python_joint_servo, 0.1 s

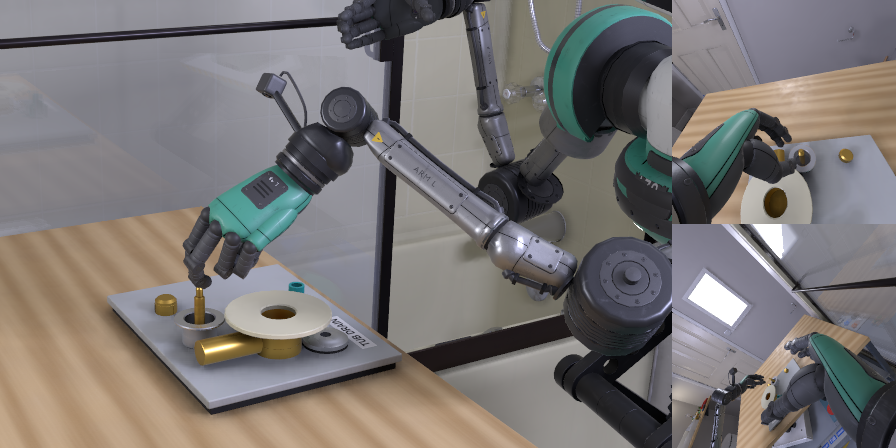R joints 14 33 71 137 -84 93 -101, 344 -364 327, 50 86 -13, 85 -51 -11, 96, tips 15 -12 123, 21 106 124, 4 106 125, -13 107 122, -28 104 102. L joints 77 7 -50 79 22 -86 81, 675 -37 119, 18 -38 -91, -90 -43 0, 26, tips 15 -26 124, 24 -67 126, 6 -67 125, -10 -40 66, -21 -39 60. Torso joints 175. Camera 967 1064 588, -34 -87 -34, -94 35 4
right.servo_j([0.249, 0.574, 1.246, 2.393, -1.463, 1.627, -1.768])
right.gripper.move(0.096)
right.move_thumb(0.015, -0.012, 0.123)
right.move_index(0.021, 0.106, 0.124)
right.move_middle(0.004, 0.106, 0.125)
right.move_ring(-0.013, 0.107, 0.122)
right.move_little(-0.028, 0.104, 0.102)
left.servo_j([1.344, 0.118, -0.870, 1.373, 0.388, -1.509, 1.415])
left.gripper.move(0.026)
left.move_thumb(0.015, -0.026, 0.124)
left.move_index(0.024, -0.067, 0.126)
left.move_middle(0.006, -0.067, 0.125)
left.move_ring(-0.010, -0.040, 0.066)
left.move_little(-0.021, -0.039, 0.060)
torso.move(0.175)

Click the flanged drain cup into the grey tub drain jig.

left.servo_j([1.331, 0.100, -0.884, 1.341, 0.370, -1.477, 1.423])
left.move_thumb(0.015, -0.026, 0.125)
left.move_little(-0.021, -0.039, 0.059)
